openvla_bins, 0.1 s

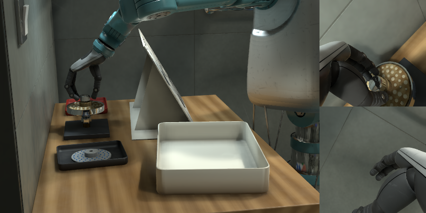R 377 -112 1978, -35 71 61, -22 -70 68, 70, tips 15 4 125, 21 89 125, 4 90 125. L -217 -34 1494, 2 97 25, 100 -3 3, 33, tips 16 -23 124, 21 -71 125, 4 -71 125. Base. Camera 465, -2 -97 -26

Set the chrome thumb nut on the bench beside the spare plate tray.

128 128 128 128 128 128 185 128 128 128 128 128 128 128 128 128 128 128 128 129 160 137 89 127 128 128 128 128 128 128 128 128 128 128 128
